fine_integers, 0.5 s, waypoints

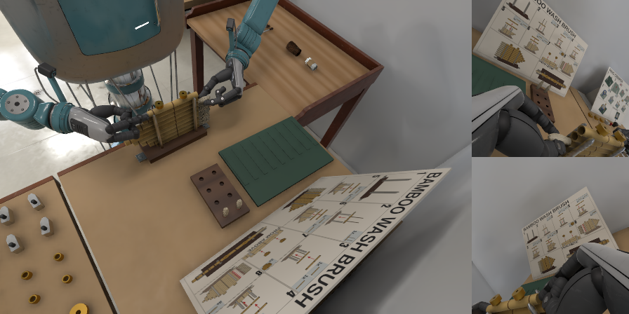R 341 -63 134, 9 97 -24, 99 -7 10, 0, tips 21 44 80, 17 48 125, 6 43 75. L 341 101 106, -5 -98 -20, -98 1 18, 0, tips 15 -36 123, 16 -56 125, 7 -44 65. Base. Camera 745 -163 586, -39 39 -84, 60 80 9
34060,-6324,13446,-14062,-14197,-12073,0,2105,4422,8026,1717,4799,12460,598,4344,7473,34072,10132,10593,14140,-12384,9491,0,1539,-3598,12348,1605,-5649,12488,668,-4407,6504,0,0,0

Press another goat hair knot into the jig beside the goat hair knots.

33749,-5798,13379,-14020,-14220,-12033,0,2101,4434,8032,1906,3721,12066,604,4346,7484,34036,9150,10694,14130,-12390,9497,0,1929,-6457,10970,2206,-2847,10984,665,-4403,6296,-6,0,0
